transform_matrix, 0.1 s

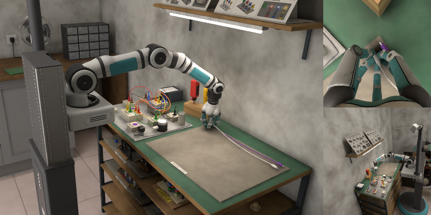R 775 -27 27, 4 17 -98, 0 -99 -17, 19, tips 0 -21 146, 12 -3 147, 9 12 146, -10 13 147, -13 -3 147. Base. Camera -358 -1290 817, 50 78 -38, 85 -53 2
matrix: 0.999 -0.003 0.038 0.775 -0.009 -0.986 0.169 -0.027 0.037 -0.169 -0.985 0.027; gripper: 0.019; thumb: 0.000 -0.021 0.146; index: 0.012 -0.003 0.147; middle: 0.009 0.012 0.146; ring: -0.010 0.013 0.147; little: -0.013 -0.003 0.147
base: 0.000 0.000 0.000

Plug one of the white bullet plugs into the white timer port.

matrix: 0.999 -0.003 0.039 0.775 -0.009 -0.986 0.169 -0.027 0.038 -0.169 -0.985 0.033; gripper: 0.017; thumb: 0.000 0.010 0.124; index: -0.030 0.010 0.104; middle: -0.017 -0.023 0.106; ring: 0.016 -0.022 0.107; little: 0.027 0.009 0.105
